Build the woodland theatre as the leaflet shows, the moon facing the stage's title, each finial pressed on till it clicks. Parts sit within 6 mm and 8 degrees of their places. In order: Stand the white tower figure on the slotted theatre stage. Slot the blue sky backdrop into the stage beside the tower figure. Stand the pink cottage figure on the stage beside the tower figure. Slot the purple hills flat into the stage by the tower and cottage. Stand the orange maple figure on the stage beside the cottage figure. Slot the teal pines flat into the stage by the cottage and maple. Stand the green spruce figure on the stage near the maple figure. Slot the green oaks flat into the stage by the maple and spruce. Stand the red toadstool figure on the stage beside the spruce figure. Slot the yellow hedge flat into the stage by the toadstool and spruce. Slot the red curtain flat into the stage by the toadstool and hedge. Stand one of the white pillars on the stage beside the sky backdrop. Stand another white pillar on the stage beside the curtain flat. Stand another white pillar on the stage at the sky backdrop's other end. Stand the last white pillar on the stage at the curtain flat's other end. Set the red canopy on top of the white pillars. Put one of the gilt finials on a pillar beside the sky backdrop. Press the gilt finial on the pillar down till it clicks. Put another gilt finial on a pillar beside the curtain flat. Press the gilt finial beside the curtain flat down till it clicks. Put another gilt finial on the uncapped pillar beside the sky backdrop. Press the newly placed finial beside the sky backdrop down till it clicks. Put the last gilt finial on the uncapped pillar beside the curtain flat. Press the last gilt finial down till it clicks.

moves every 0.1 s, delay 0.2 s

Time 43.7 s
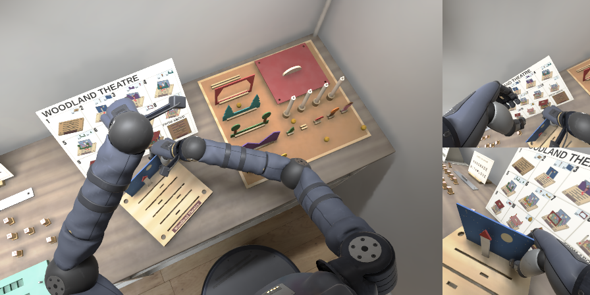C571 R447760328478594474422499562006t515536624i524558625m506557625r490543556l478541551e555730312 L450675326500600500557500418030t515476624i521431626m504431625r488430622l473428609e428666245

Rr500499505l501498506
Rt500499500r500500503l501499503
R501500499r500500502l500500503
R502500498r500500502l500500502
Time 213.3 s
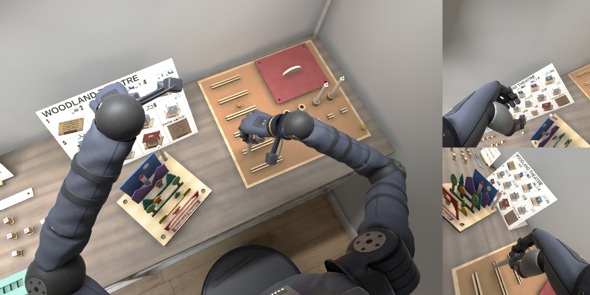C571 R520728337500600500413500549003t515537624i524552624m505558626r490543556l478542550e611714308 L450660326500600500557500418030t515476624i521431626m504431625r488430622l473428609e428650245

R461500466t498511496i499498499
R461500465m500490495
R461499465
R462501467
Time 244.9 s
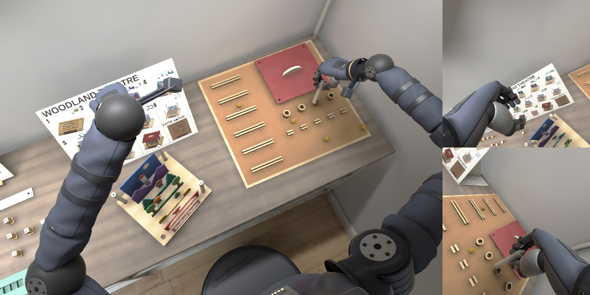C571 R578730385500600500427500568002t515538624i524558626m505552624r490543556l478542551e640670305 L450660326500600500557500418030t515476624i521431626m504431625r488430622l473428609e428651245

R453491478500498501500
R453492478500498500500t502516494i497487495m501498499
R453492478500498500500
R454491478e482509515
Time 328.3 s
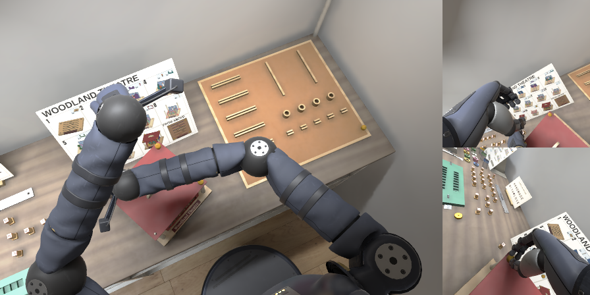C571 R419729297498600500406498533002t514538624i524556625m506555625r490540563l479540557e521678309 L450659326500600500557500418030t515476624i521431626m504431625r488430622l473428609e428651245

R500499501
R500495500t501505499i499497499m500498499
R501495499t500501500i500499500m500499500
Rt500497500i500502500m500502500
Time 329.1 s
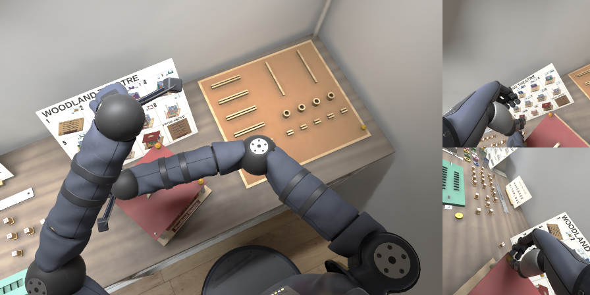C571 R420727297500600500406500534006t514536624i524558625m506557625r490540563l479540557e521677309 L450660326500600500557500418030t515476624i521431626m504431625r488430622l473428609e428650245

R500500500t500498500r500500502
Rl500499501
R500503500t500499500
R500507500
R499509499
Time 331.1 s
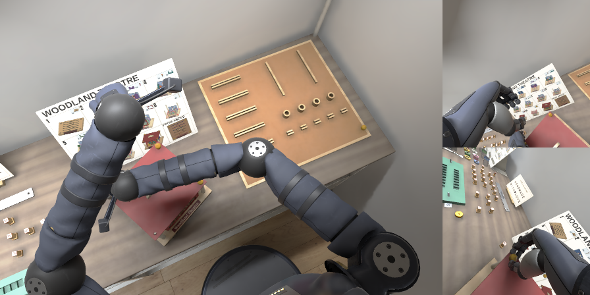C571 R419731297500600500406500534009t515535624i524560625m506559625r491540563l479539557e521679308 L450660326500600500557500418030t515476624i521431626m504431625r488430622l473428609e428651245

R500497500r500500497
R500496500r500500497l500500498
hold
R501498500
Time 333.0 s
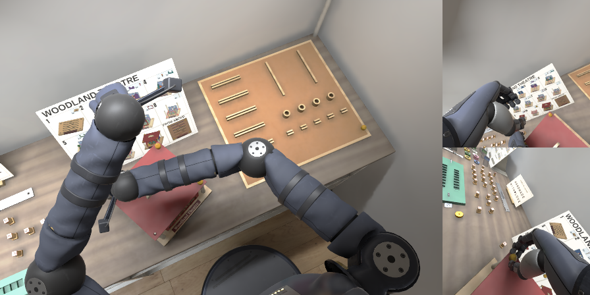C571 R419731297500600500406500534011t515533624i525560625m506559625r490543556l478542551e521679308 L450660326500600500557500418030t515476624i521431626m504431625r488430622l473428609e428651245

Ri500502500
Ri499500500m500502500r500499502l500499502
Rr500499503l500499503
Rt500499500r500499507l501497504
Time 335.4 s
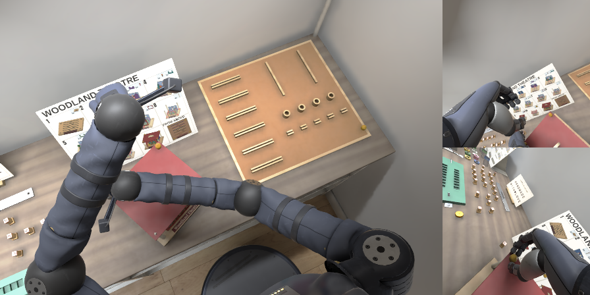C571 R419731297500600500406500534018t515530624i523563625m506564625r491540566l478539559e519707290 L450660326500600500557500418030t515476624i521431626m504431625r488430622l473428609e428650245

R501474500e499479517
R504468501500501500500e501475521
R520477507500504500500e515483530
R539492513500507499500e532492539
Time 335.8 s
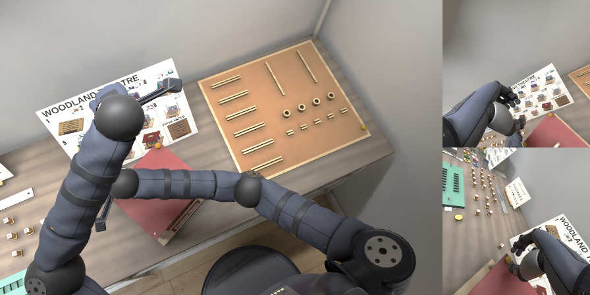C571 R419722297500600500406500534019t515530624i523564625m506564625r491540566l478539559e518701294 L450660326500600500557500418030t515476624i521431626m504431625r488430622l473428609e428650245

R549502516500509499500e540500537
R552507517500509499500e541509528
R552509516500509498500e541514521
R551508515500509498500
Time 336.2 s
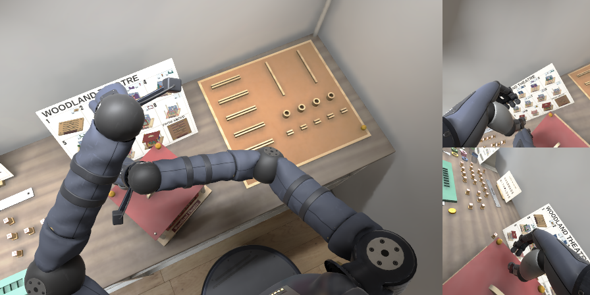C571 R436719303500600501410500544019t515530624i523564625m507564625r491540566l478539559e530697309 L450660326500600500557500418030t515476624i521431626m504431625r488430622l473428609e428651245

R550507516500509499500
R551508517500509499500
R551509517500509498500
R551508517500509498500
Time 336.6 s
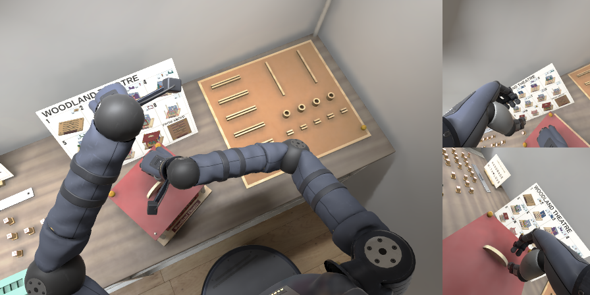C571 R461723311502600502418501557019t515530624i523564625m506564625r491540566l478539559e553704318 L450660326500600500557500418030t515476624i521431626m504431625r488430622l473428609e428651245

R551508516500509498500
R551508516501509498500e547502505
R550508516501510499500e548499503
R550507516500510499500
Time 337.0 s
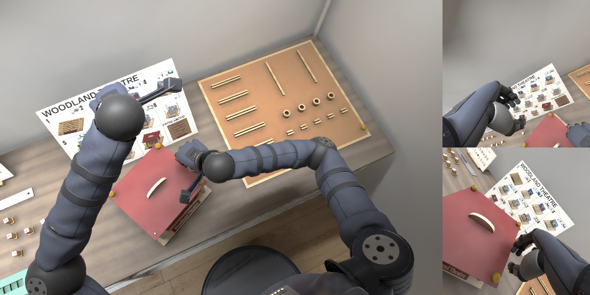C571 R481726317504600501425502567019t515530624i523564625m506564625r491540566l478539559e567707320 L450660326500600500557500418030t515476624i521431626m504431625r488430622l473428609e428651245

R550507516500509498500
R550508516501509498500
R550508516501509499500
R550507516500509499500
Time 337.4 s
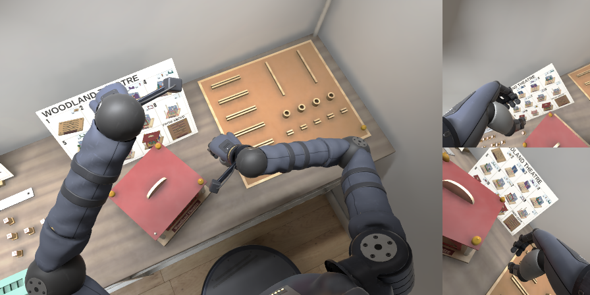C571 R506730326506600502437502578019t515530624i523564625m506564625r491540566l478539559e594706320 L450660326500600500557500418030t515476624i521431626m504431625r488430622l473428609e428651245

R550507516500509499500
R550507516500509499500
R550507516501509498500
R550507516501509498500
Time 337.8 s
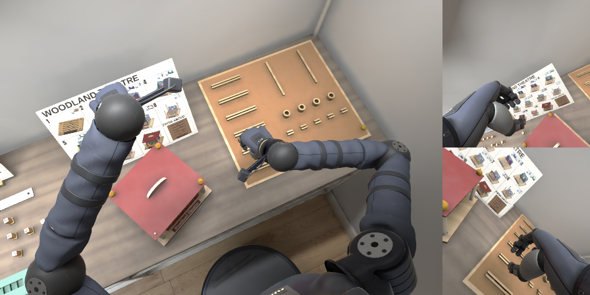C571 R525733332507600502447502585019t515530624i523564625m506564625r491540566l478539559e612702316 L450660326500600500557500418030t515476624i521431626m504431625r488430622l473428609e428651245

R550508516500509499500
R550508516500509499500
R550507517501509499500
R550507516501509499500
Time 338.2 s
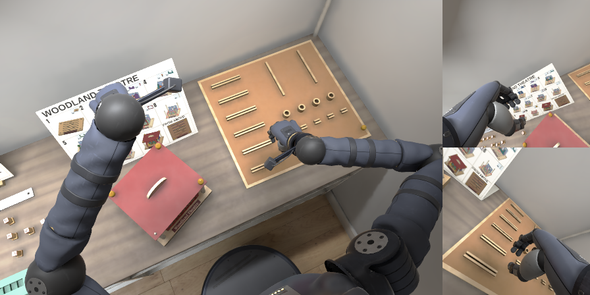C571 R550736340509600501461502592019t515530624i523564625m506564625r491540566l478539559e636682306 L450660326500600500557500418030t515476624i521431626m504431625r488430622l473428609e428651245

R549507516501509499500
R549507516500509499500
R550507516500509499500
R551507516501509499500
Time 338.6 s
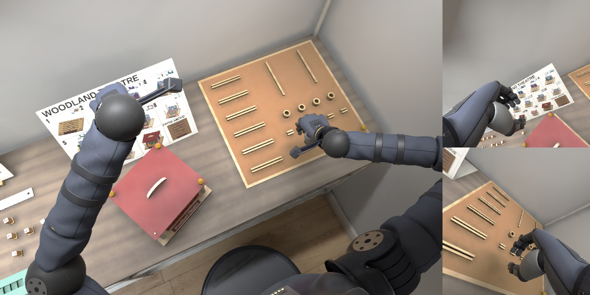C571 R569739347510599501472502596019t515530624i523564625m506564625r491540566l478539559e644665300 L450660326500600500557500418030t515476624i521431626m504431625r488430622l473428609e428651245

R550507517501509499500
R550507516500510499500
R550507516500510499500
R550507516501509498500
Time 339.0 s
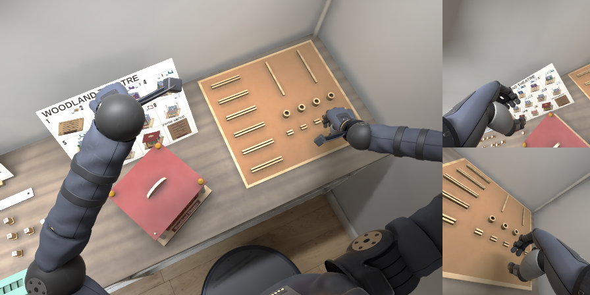C571 R592742354511599500486501599019t515530624i523564625m506564625r491540566l479539559e645648295 L450660326500600500557500418030t515476624i521431626m504431625r488430622l473428609e428651245

R550508516501509498500
R549508516501509499500
R544512514501508499500
R536516512501506499500
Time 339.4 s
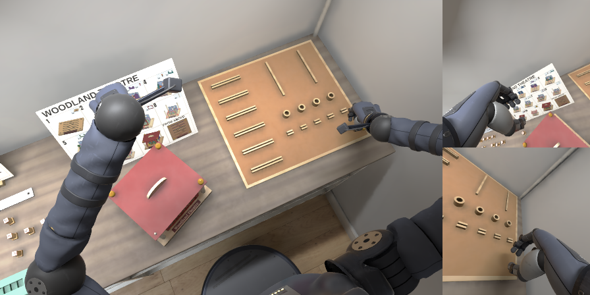C571 R617746362513599499502501600019t515530624i523564625m506564625r491540566l478539559e645642292 L450660326500600500557500418030t515476624i521431626m504431625r488430622l473428609e428651245

R521517507500504499500
R508515502
R501508500
R499502500
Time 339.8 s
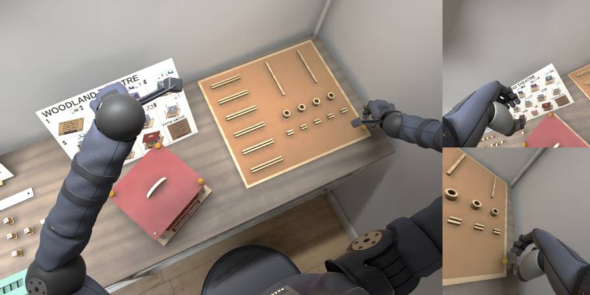C571 R627753366514599498508501600019t515530624i523564625m506564625r491540566l478539559e646646293 L450660326500600500557500418030t515476624i521431626m504431625r488430622l473428609e428651245

hold
hold
hold
R501505500
R502510500
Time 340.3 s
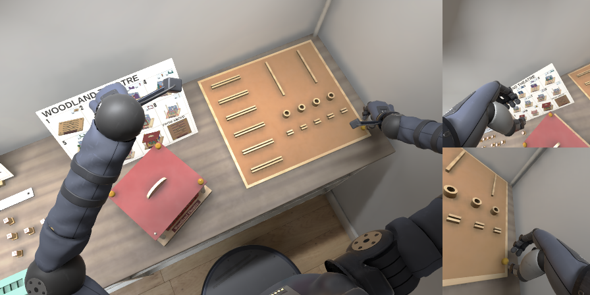C571 R627754366514599498508500600019t515530624i523564625m506564625r491540566l478539559e646648294 L450660326500600500557500418030t515476624i521431626m504431625r488430622l473428609e428651245

R503517500
R503521500501500501500
R503519500
R502514500500500500500
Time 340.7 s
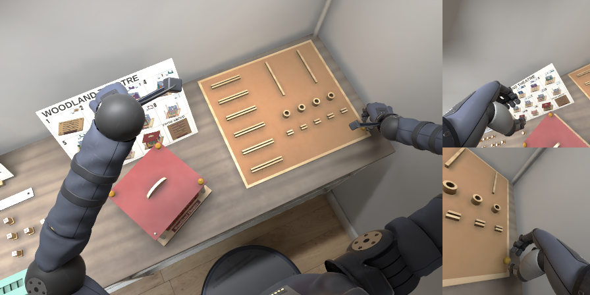C571 R628758366514599498508500600019t515530624i523564625m506564625r491540566l478539559e646651295 L450660326500600500557500418030t515476624i521431626m504431625r488430622l473428609e428651245

R501507499
hold
hold
Rt500504500i500498500m500496500
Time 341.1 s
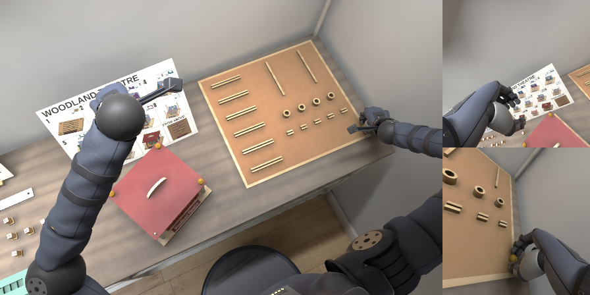C571 R629765366514599499508500600019t515530624i523564625m506564625r491540566l478539559e646656296 L450660326500600500557500418030t515476624i521431626m504431625r488430622l473428609e428651245

Ri500497500
Rt500504500m500495500
Rt500504500i500497500m500495500
Rt500499500i500497500m499500500
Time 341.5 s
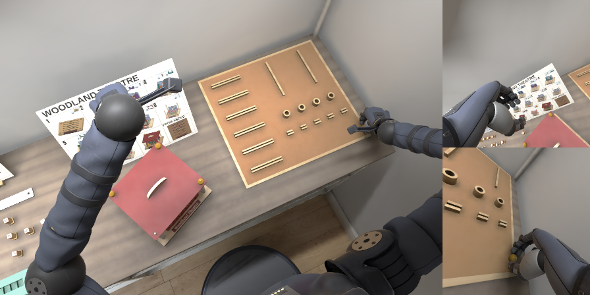C571 R629765366514599499508500600015t515532624i523563625m506562625r491540566l478539559e646656296 L450660326500600500557500418030t515476624i521431626m504431625r488430622l473428609e428651245

Ri500497501m500501500
Ri500496501
Ri500497500
Rt500506499i500499499m500497499
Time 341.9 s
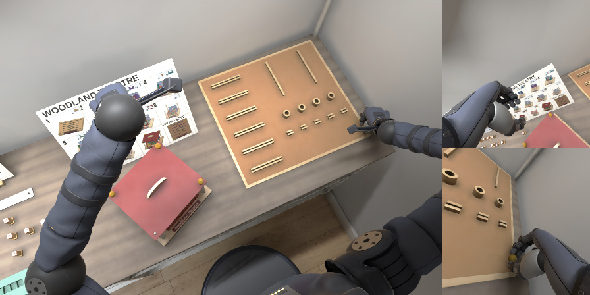C571 R629764366514599499508500600013t515532624i524560626m506561625r491540566l478539559e646656296 L450660326500600500557500418030t515476624i521431626m504431625r488430622l473428609e428651245

Rt501509498i499498498m500496498r500500497l500500498
Rt501507498i499499499m500497499
Rt501506499i499497499m500497499l501500497
Rt501507498i499496499m500496499r500500497
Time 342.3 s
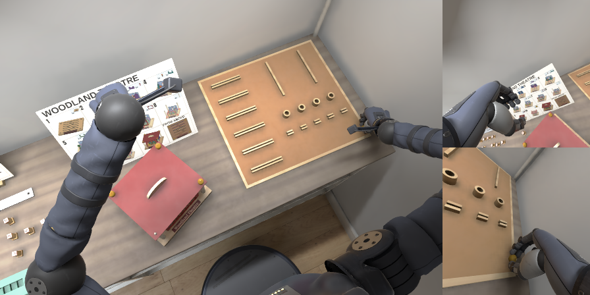C571 R629765366514599499508500600011t515533624i524559625m506560625r491540565l478539559e646656296 L450660326500600500557500418030t515476624i521431626m504431625r488430622l473428609e428651245

Rt501508498i499495499l501501498
Rr499500497l500501498
R500499500i500495498m499496498r499500497l500500498
R500494500l500500498
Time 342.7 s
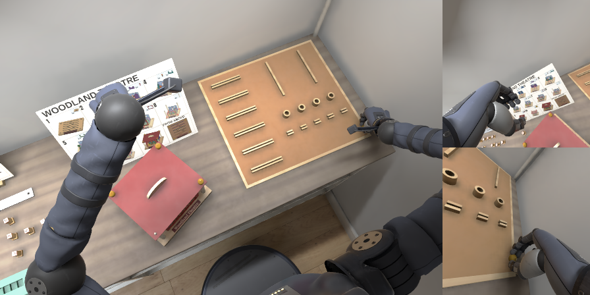C571 R629765366514599499508500600010t515534624i523559625m507560625r491540561l479540556e646656296 L450660326500600500557500418030t515476624i521431626m504431625r488430622l473428609e428651245

R497488499500499500500r500501497l500501498
R485484494500496500500t500507498m500496499l500501498
R470484488500494500500i499499500m500495498l500501498
R459486484500491500500r500501499
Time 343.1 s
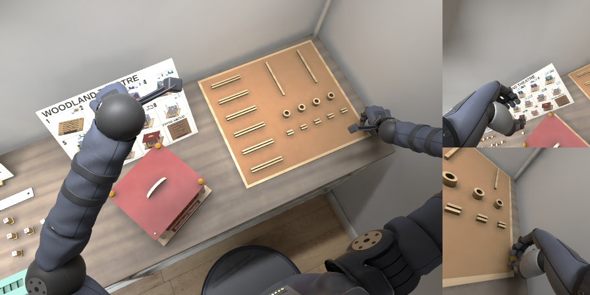C571 R628762366514599499507500600006t515536624i524556624m506559625r490540559l479540553e646653296 L450660326500600500557500418030t515476624i521431626m504431625r488430622l473428609e428651245

R453489482500489500500r500501499l500501499
R452490481500489500500
R451490481500489500500
R452490481500489500500
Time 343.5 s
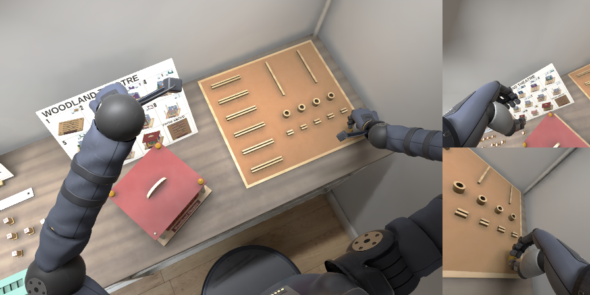C571 R612756359514599501495500600006t515536624i523556625m506559625r490542557l478541551e646650294 L450660326500600500557500418030t515476624i521431626m504431625r488430622l473428609e428651245

R451489481500489500500
R451489481500489500500
R451490481499489501500
R452490481499489501500t499507498m500494497r500501499
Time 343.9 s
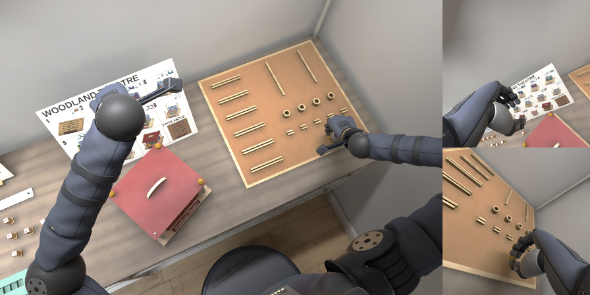C571 R588751350514599504476500597006t515536624i523556625m506559625r490542556l478542551e646655296 L450660326500600500557500418030t515476624i521431626m504431625r488430622l473428609e428650245

R452490481500489500500m500493497
R452490481500489500500t499508498
R452490480500489500500
R452489480500489500500
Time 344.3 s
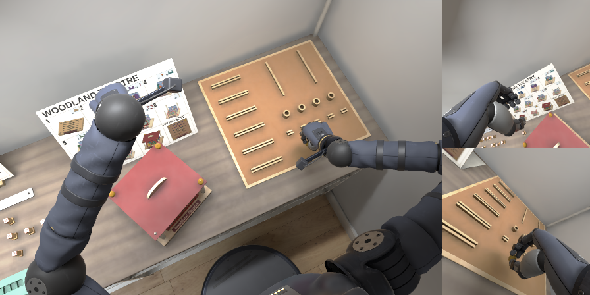C571 R566746341513599506460500592006t515536624i523556625m506559625r490543556l478542551e643669301 L450660326500600500557500418030t515476624i521431626m504431625r488430622l473428609e428651245

R452489479500489500500
R453489478500488500500
R453489477500488501500e467538516
R454489475500488501500i500498499m500492496e461533517
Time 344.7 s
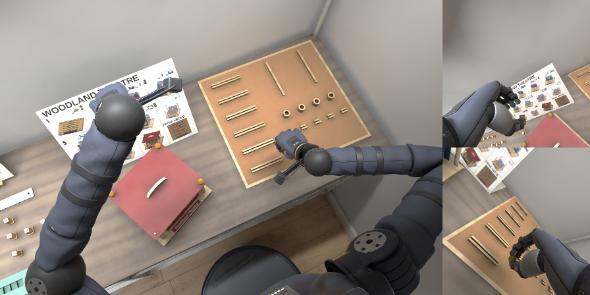C571 R548742333512599508447500585006t515537624i523556625m506559625r490543556l478542551e636684306 L450660326500600500557500418030t515476624i521431626m504431625r488430622l473428609e428650245

R455489475500489500500
R455489474500489500500
R455489472500488500500t500507498i500500501
R456489471500488500500
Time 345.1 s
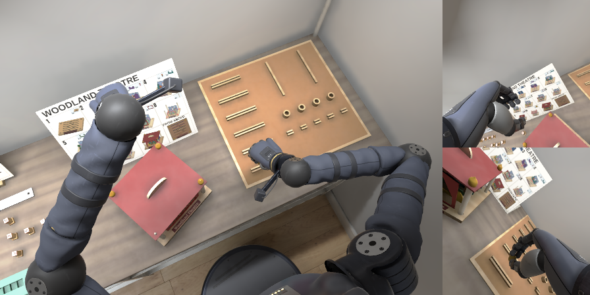C571 R528737323510599510433500574006t515537624i523556624m506559625r490543556l478542551e619699313 L450660326500600500557500418030t515476624i521431626m504431625r488430622l473428609e428651245

R457489471500488500500
R458489470500488500500i500499500
R459488469499488500500e448505506
R459488469499487500500
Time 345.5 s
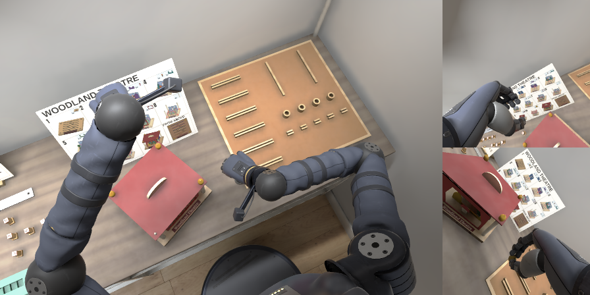C571 R508732310508599512420500560006t515537624i523556625m507559625r490543556l478542551e596709317 L450660326500600500557500418030t515476624i521431626m504431625r488430622l473428609e428651245

R459488469500487501500
R459489469500488501500
R459489469500488500500
R459488468500488500500
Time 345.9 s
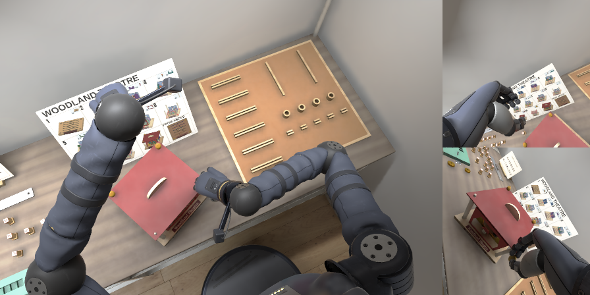C571 R490727296506599513410500544006t515536624i524556625m507559625r490543556l478542551e572711318 L450660326500600500557500418030t515476624i521431626m504431625r488430622l473428609e428651245

R459488468500488501500e455484496
R459488468500488501500e458476498
R460489470500488500500e460481492
R463495472500489500500t500509497m499491496e466490487
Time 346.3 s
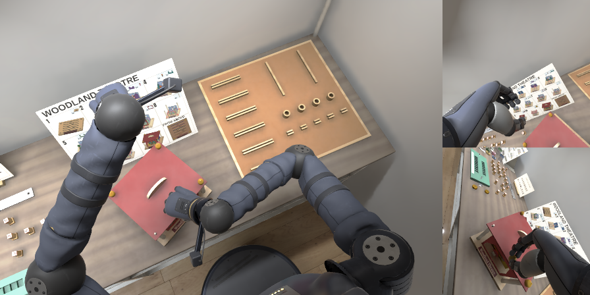C571 R469721281504599514403500524006t515536624i524556625m507559625r490543556l478542551e546705315 L450660326500600500557500418030t515476624i521431626m504431625r488430622l473428609e428651245

R469502476499491501500t500510496i499498499m499490495
R481508485499494501500t500511496
R493511495i499497499m500489495
R500508500i500497499
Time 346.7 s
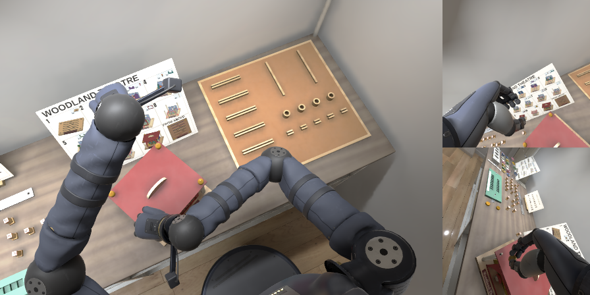C571 R455720270502599514401501510006t515537624i524556625m506559625r490543556l478542551e535702310 L450660326500600500557500418030t515476624i521431626m504431625r488430622l473428609e428650245

hold
R501501500
hold
hold
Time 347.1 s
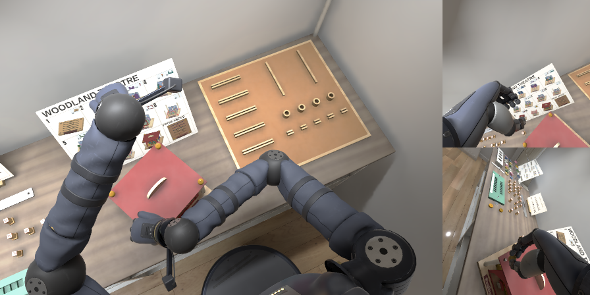C571 R453723269501599514400500508005t515537624i524556625m507559626r490543556l478542551e535703309 L450660326500600500557500418030t515476624i521431626m504431625r488430622l473428609e428650245

Rt500509498i499499500m499491496
Rt500507498m499492496
hold
Rm499491496
